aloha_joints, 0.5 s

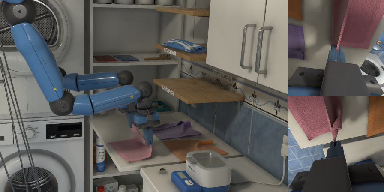R joints 4 17 87 0 -95 -93, 567 -244 89, 15 0 -99, 99 -1 15, 3. L joints -27 25 74 -4 -90 -64, 569 -18 90, 17 -1 -99, -99 1 -17, 3. Torso joints 804. Base. Camera -9 -1657 677, 35 90 -25, 94 -35 3
[-0.475, 0.444, 1.283, -0.071, -1.575, -1.111, 0.03, 0.061, 0.288, 1.520, 0.009, -1.662, -1.620, 0.03, 0.804, 0.000, 0.000, 0.000]

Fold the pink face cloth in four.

[-0.600, 0.184, 1.565, -0.273, -1.365, -0.952, 0.00, 0.090, 0.027, 1.773, 0.046, -1.408, -1.676, 0.06, 0.804, 0.000, 0.000, 0.000]
